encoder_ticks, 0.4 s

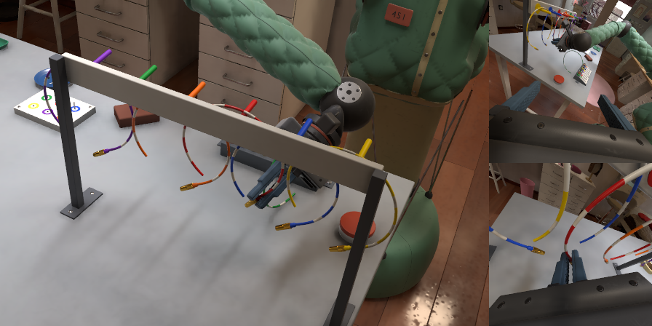R joints 107 28 -110 103 -140 86 62, 921 -96 922, 81 -35 -47, 0 -81 59, 8. L joints 40 50 -8 112 -65 79 -22, 699 307 1022, 17 -91 -37, -95 -25 18, 110. Torso joints 459. Camera 1531 101 1494, -73 -27 -62, -40 91 8
3267,2372,799,3217,458,3032,2755,8,2503,2620,1960,3327,1304,2946,1801,110,459

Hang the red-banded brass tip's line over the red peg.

3265,2373,798,3217,456,3031,2755,30,2503,2620,1960,3327,1304,2946,1801,110,459
